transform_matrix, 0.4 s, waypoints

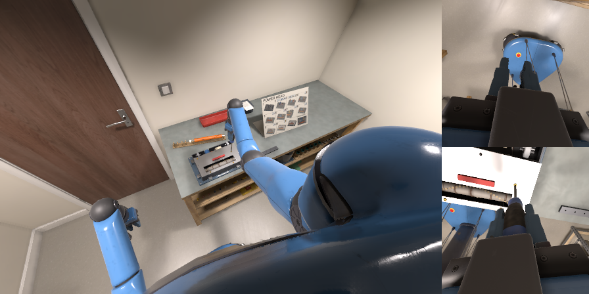R 635 -385 1048, 1 0 -100, 36 -93 0, 30. L 411 231 1003, 0 0 -100, 0 -100 0, 22. Base. Head -27 52. Camera 97 -34 1763, 55 -28 -79, -45 -89 0
right matrix: 0.932 0.363 0.006 0.635 0.363 -0.932 -0.001 -0.385 0.005 0.003 -1.000 1.048; gripper: 0.030
left matrix: 1.000 -0.001 0.003 0.411 -0.001 -1.000 -0.002 0.231 0.003 0.002 -1.000 1.003; gripper: 0.022
base: 0.000 0.000 0.000
head: -0.471 0.907

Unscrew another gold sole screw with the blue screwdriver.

right matrix: 0.263 0.965 0.003 0.635 0.965 -0.263 0.000 -0.385 0.000 0.003 -1.000 1.047; gripper: 0.000
